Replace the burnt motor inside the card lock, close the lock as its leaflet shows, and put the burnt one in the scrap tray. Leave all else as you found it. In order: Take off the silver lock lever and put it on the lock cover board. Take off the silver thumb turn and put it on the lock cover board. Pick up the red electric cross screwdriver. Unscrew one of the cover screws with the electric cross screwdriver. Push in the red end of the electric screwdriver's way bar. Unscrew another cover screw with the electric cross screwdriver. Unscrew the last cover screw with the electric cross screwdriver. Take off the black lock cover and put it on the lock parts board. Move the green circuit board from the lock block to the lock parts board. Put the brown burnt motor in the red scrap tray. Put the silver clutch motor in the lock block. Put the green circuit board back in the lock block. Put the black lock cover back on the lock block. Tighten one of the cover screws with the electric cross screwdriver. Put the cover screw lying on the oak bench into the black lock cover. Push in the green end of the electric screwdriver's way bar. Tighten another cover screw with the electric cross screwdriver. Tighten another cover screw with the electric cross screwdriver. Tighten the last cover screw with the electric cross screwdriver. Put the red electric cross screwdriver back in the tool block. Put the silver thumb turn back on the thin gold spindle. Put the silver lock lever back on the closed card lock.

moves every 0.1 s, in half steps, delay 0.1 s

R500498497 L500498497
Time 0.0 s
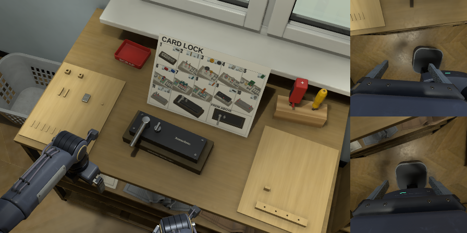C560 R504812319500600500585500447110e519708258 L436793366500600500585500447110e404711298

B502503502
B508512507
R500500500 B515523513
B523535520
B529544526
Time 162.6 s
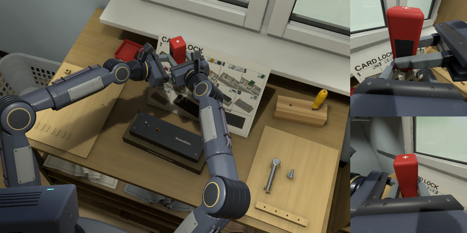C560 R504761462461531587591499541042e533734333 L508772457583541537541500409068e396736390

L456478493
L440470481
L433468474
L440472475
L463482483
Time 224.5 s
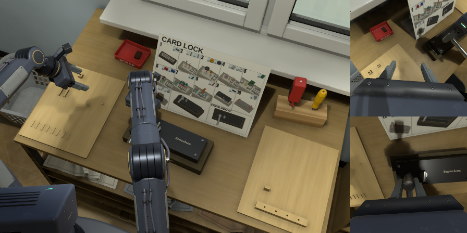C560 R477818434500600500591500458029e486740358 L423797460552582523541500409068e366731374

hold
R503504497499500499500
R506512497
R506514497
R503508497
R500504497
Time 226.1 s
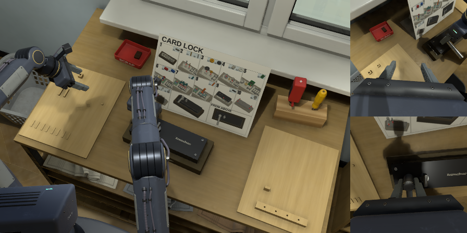C560 R477826434500600499591499458029e485742360 L423797460552582523541500409068e366731374

R501516499
R501516499
hold
R500516497
hold
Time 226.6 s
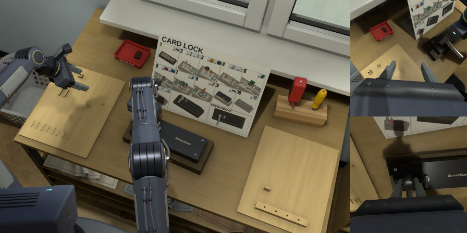C560 R478827434500600500591500458029e486742360 L423797460552582523541500409068e366731374

hold
R500510497
R500506497
R500500497
R500494497
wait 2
R500494497500500500521
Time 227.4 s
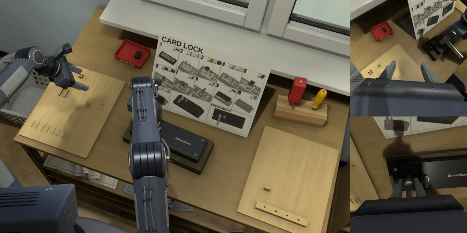C560 R478827434500600500591500458029e486742360 L423797460552582523541500409068e366731374

hold
hold
hold
hold
hold
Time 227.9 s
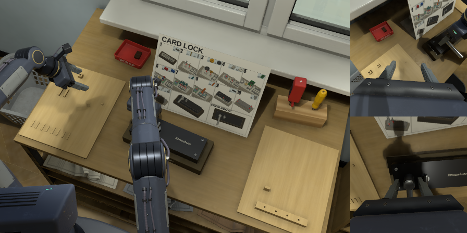C560 R477826434500600500591500458050e486742360 L423797460552582523541500409068e366731374

hold
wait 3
R500490497
R500476497
R500454497
R504434496503500500530
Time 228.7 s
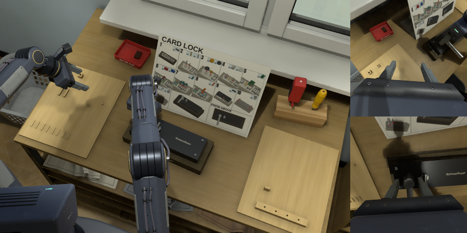C560 R477823434500600499591500458050e486741359 L423797460552582523541500409068e366731374

R518420487504496499500
R537416474508490497500
R558434458511484497500
R572452447517478497500
R579462443518476496500
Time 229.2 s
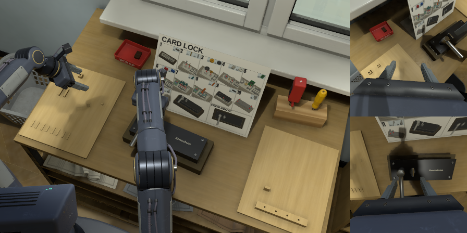C560 R486805428502600506594501465070e490732349 L423797460552582523541500409068e366731374

R581464440520476494500
R580466441518476496500
R579466443518476496500
R569470450516480496500
R556474457513484496500
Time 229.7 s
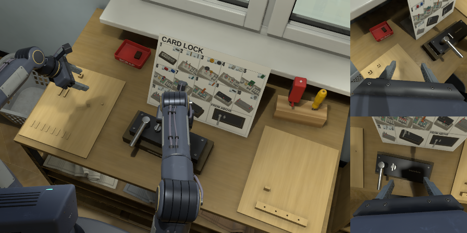C560 R506796414502597524599501487080e505720326 L423797460552582523541500409068e366731374

R537484471508490497500
R522490483506494497500
R511496491
hold
R500498497500500500500
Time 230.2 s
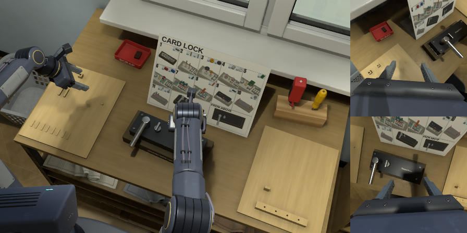C560 R513794409502595530600500494080e510718316 L423797460552582523541500409068e366731374

hold
hold
hold
hold
hold
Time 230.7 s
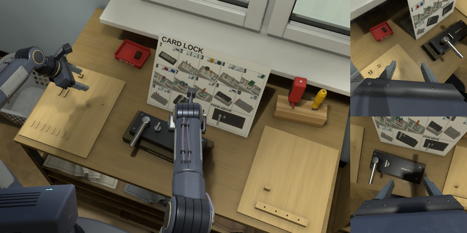C560 R513793409502595530600500494080e510718315 L423797460552582523541500409068e366731374

hold
hold
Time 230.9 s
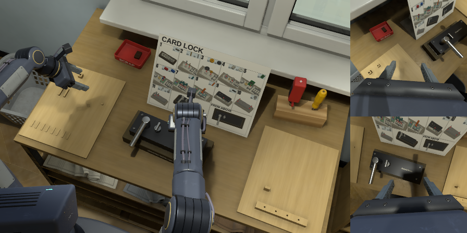C560 R513793409502595530600500494080e510718315 L423797460552582523541500409068e366731374

hold
hold
hold
hold
hold
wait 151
done
